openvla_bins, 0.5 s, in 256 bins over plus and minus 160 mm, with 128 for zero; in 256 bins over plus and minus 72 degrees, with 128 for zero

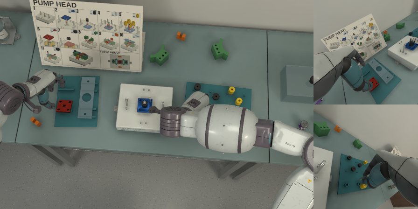R 162 31 1386, 26 36 90, 60 -79 14, 0, tips 21 46 153, 25 69 155, 9 55 80. L -365 -37 1355, 19 37 91, -32 90 -30, 43, tips 21 -15 153, 21 -101 154, 8 -55 93. Base. Camera 1437, 1 -32 -95

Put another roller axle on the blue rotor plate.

43 89 86 130 131 137 0 128 128 128 128 128 128 128 128 128 128 128 128 128 128 128 92 128 128 128 128 128 128 128 128 128 128 128 128
